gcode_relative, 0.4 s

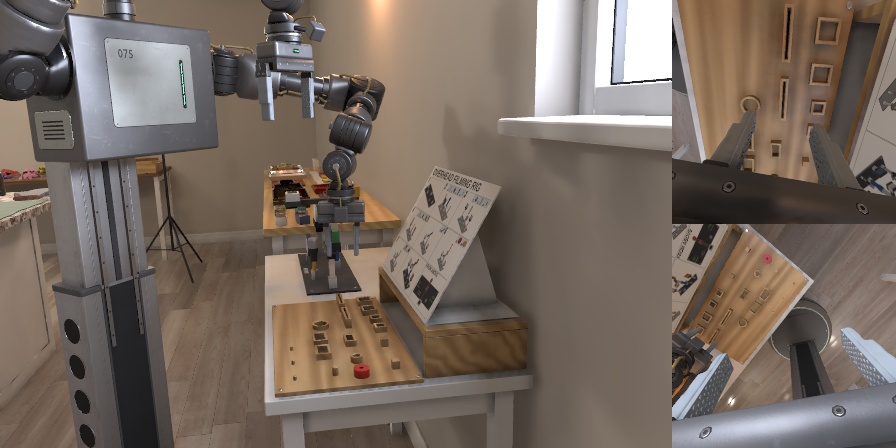R 456 28 508, 0 0 -100, 0 -100 0, 110. L 383 307 174, 0 -1 -100, 87 50 -1, 54. Base. Camera 1091 -810 512, -53 82 -20, 84 54 -4

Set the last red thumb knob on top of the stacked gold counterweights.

T2 G91 G1 X52.9 Y-74.5 Z-26.9 A0.0 B-0.4 C-2.0 S54.4
